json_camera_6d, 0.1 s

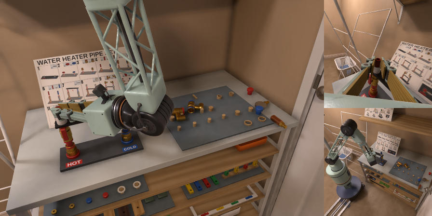R -318 7 745, -88 -2 48, 42 -52 75, 20. Base. Camera 623, -4 -83 -55
{"arm": {"position": [-0.318, 0.007, 0.745], "rotation": [-0.232, -0.855, -0.463, 0.419, -0.517, 0.746], "gripper": 0.020}, "base": [0.000, 0.000, 0.000]}

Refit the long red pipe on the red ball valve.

{"arm": {"position": [-0.317, 0.004, 0.742], "rotation": [-0.213, -0.857, -0.470, 0.419, -0.515, 0.748], "gripper": 0.000}, "base": [0.000, 0.000, 0.000]}
